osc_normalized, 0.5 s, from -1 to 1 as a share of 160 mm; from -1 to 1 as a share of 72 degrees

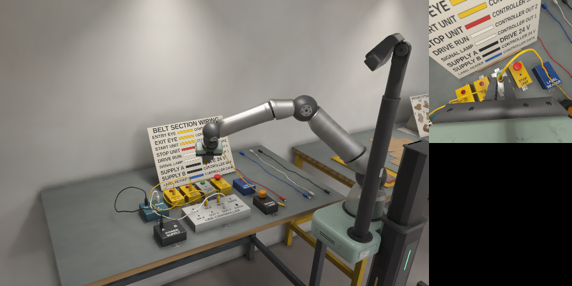R 523 472 179, 52 -19 -83, -35 -94 0, 13. Base. Camera -738 1179 882, 79 -47 -39, -50 -87 3

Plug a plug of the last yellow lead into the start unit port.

[-0.003, 0.006, -0.457, -0.003, -0.001, 0.000, 0.88, 0.000, 0.000, 0.000]
